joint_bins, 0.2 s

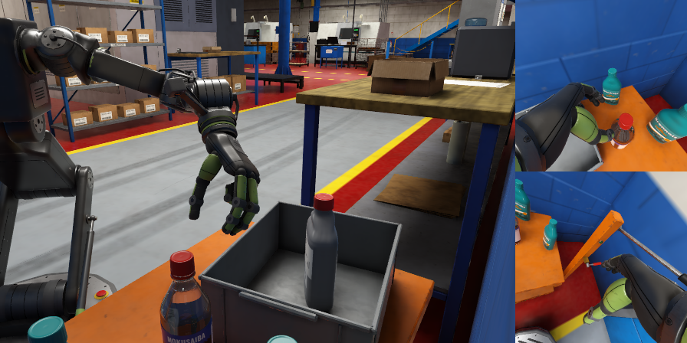R joints 109 6 -81 102 -106 100 -87, 420 75 1014, 0 0 -100, 100 0 0, 96, tips 15 -12 123, 21 106 124, 4 106 125, -13 107 122, -28 104 102. L joints 37 67 -26 72 68 -50 47, 576 553 836, 35 -39 -85, -73 -69 2, 58, tips 15 -10 125, 24 -83 126, 7 -83 125, -10 -40 66, -22 -39 59. Torso joints 307. Camera 1094 527 1094, -93 17 -33, 18 98 0

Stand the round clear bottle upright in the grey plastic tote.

128 128 128 128 128 128 128 255 128 128 128 128 128 128 128 128 128 128 128 128 128 128 128 129 125 128 130 129 127 127 155 128 128 128 128 128 128 128 128 128 128 128 128 128 128 128 128
